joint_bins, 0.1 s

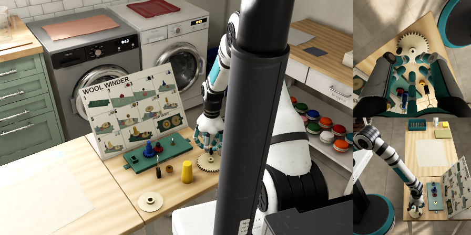R joints 6 48 98 1 35 -118, 609 -58 94, 0 1 -100, -36 93 0, 33, tips 0 -24 147, 23 -7 146, 15 20 147, -14 20 147, -23 -8 147. Torso joints 759. Base. Camera -313 341 960, 77 -23 -59, -28 -96 0

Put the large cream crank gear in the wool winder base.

129 129 128 128 126 126 53 128 128 128 128 128 128 128 128 128 128 128 128 128 128 128 128 128 128 128
